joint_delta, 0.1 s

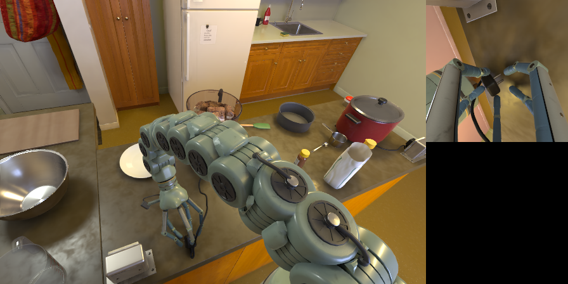R joints 47 27 -2 12 4 29 81, 306 -245 28, -39 44 -81, -62 -78 -13, 53, tips 0 -33 191, 31 -10 192, 19 26 191, -19 26 191, -31 -10 192. Torso joints 313. Camera 271 28 755, -2 -71 -70, -99 -7 10

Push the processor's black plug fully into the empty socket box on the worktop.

R500498500502501497498499t500500500i499500500m500500500r500500500l501500500
